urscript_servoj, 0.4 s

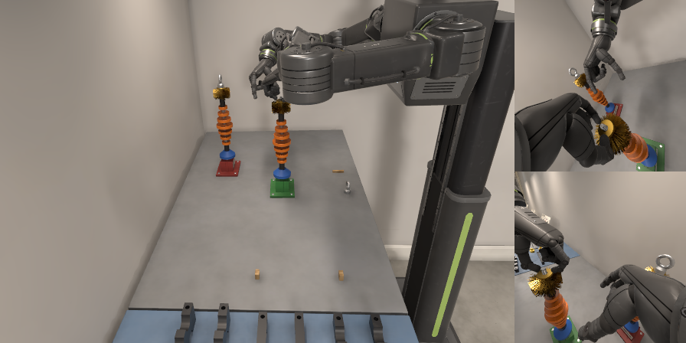R joints 37 62 -37 112 96 -59 15, 462 -175 300, -29 50 -82, 87 50 0, 47, tips 13 -1 105, 12 79 106, 6 36 62, -8 34 55, -18 33 50. L joints 87 24 -91 120 56 -67 64, 419 -68 308, -4 -6 -100, -76 65 0, 12, tips 14 -21 91, 15 -55 92, 6 -37 57, -8 -35 50, -18 -34 46. Torso joints 842. Base. Camera 412 975 663, 7 -87 -49, -100 -5 -4
servoj([0.6519, 1.0790, -0.6432, 1.9629, 1.6815, -1.0327, 0.2685]) # right
rq_move(107) # right
set_thumb([0.013, -0.001, 0.105]) # right
set_index([0.012, 0.079, 0.106]) # right
set_middle([0.006, 0.036, 0.062]) # right
set_ring([-0.008, 0.034, 0.055]) # right
set_little([-0.018, 0.033, 0.050]) # right
servoj([1.5166, 0.4185, -1.5795, 2.1026, 0.9756, -1.1764, 1.1155]) # left
rq_move(218) # left
set_thumb([0.014, -0.021, 0.091]) # left
set_index([0.015, -0.055, 0.092]) # left
set_middle([0.006, -0.037, 0.057]) # left
set_ring([-0.008, -0.035, 0.050]) # left
set_little([-0.018, -0.034, 0.046]) # left
set_torso([0.842])
set_base([0.000, 0.000, 0.0000])

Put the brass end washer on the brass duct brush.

set_middle([0.006, 0.037, 0.062]) # right
set_ring([-0.009, 0.034, 0.056]) # right
servoj([1.5158, 0.4164, -1.5801, 2.1002, 0.9748, -1.1759, 1.1154]) # left
rq_move(190) # left
set_thumb([0.013, -0.015, 0.091]) # left
set_index([0.013, -0.063, 0.092]) # left
set_middle([0.006, -0.037, 0.059]) # left
set_ring([-0.008, -0.035, 0.052]) # left
set_little([-0.018, -0.034, 0.047]) # left
set_base([0.000, 0.000, -0.0001])
